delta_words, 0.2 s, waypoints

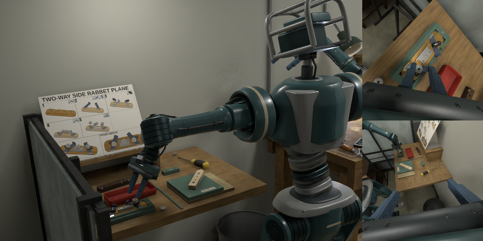R 450 259 1781, -79 58 -22, -36 -14 92, 110. L -203 636 1294, -41 88 -23, -80 -23 55, 30. Base. Camera 714, -1 27 96, 100 5 0

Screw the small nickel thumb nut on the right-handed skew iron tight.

R right 0 L down 5 away 1 tipaway 10 ccw 15 tipright 7 B500500500
